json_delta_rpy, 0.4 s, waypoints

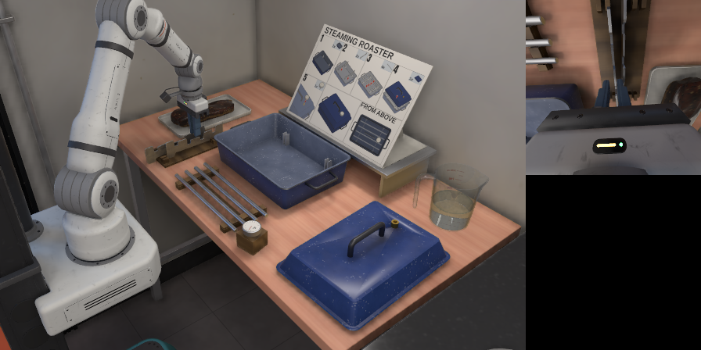R 506 292 932, 0 0 -100, -4 100 0, 13. Base. Camera -194 -1014 1781, 49 66 -57, 80 -60 -2

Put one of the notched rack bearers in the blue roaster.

{"arm": {"position": {"x": -0.3, "y": 1.0, "z": -30.4}}}
